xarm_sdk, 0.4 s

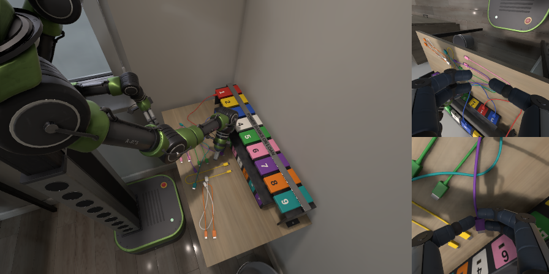R 503 -38 22, 3 2 -100, 68 74 3, 7, tips 0 -16 127, 12 4 130, -12 13 130. L 231 158 141, 24 -53 -82, 0 84 -54, 25, tips 0 22 130, 12 -20 130, -12 -21 131. Base. Camera 256 -504 910, 20 54 -82, 94 -33 1
right.set_servo_cartesian([503.0, -38.0, 21.6, 178.1, 0.5, 137.4])
right.set_gripper_position(47)
right.move_thumb(0.0, -15.8, 127.2)
right.move_index(11.5, 3.9, 129.8)
right.move_middle(-11.5, 12.8, 129.7)
left.set_servo_cartesian([230.8, 158.5, 140.5, -146.4, 11.7, -172.5])
left.set_gripper_position(169)
left.move_thumb(0.0, 21.6, 129.7)
left.move_index(11.5, -20.5, 130.4)
left.move_middle(-11.5, -20.7, 130.6)
base.move(0.0, 0.0, 0.0)

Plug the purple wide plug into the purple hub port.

right.set_servo_cartesian([472.8, -72.8, 73.6, 162.6, 7.1, 136.0])
right.set_gripper_position(0)
right.move_thumb(0.0, -8.8, 124.2)
right.move_index(11.5, -2.4, 125.9)
right.move_middle(-11.5, 7.3, 126.8)
left.set_servo_cartesian([230.4, 157.9, 140.6, -146.4, 11.8, -172.4])
left.set_gripper_position(170)
left.move_thumb(0.0, 21.7, 129.7)
left.move_index(11.5, -20.6, 130.3)
left.move_middle(-11.5, -20.8, 130.5)
base.move(0.0, 0.1, 0.0)
